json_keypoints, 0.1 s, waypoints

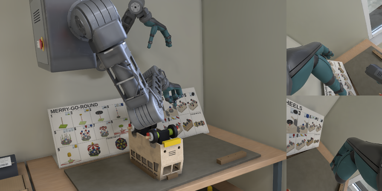R 512 93 269, 30 1 -95, 88 37 29, 0, tips 21 44 80, 18 47 124, 6 44 74, -10 41 66. L 495 190 552, 0 0 -100, -100 0 0, 96, tips 15 12 123, 21 -106 124, 4 -106 125, -13 -107 122. Base. Camera -235 -1073 589, 43 88 -19, 89 -45 -6
{"right": {"points": [475.5, 91.8, 383.8, 503.1, 89.6, 266.6, 520.7, 97.0, 272.3], "thumb": [21.1, 44.1, 80.4], "index": [17.5, 47.0, 124.3], "middle": [6.3, 43.8, 74.3], "ring": [-10.4, 40.6, 65.7]}, "left": {"points": [495.3, 189.9, 672.1, 437.3, 189.9, 552.0, 553.3, 190.0, 552.1], "thumb": [15.1, 12.0, 123.1], "index": [21.1, -105.7, 124.2], "middle": [4.0, -106.2, 125.3], "ring": [-12.5, -106.9, 121.5]}, "base": [0.0, 0.0, 0.000]}

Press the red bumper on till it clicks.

{"right": {"points": [506.0, 79.3, 390.9, 532.2, 74.7, 273.4, 550.0, 82.1, 278.8], "thumb": [21.0, 44.6, 80.6], "index": [17.2, 48.4, 124.4], "middle": [6.4, 44.0, 74.2], "ring": [-10.4, 40.6, 65.6]}, "left": {"points": [495.5, 189.5, 671.2, 437.4, 189.5, 551.3, 553.4, 189.6, 551.2]}, "base": [-0.3, -0.1, 0.000]}
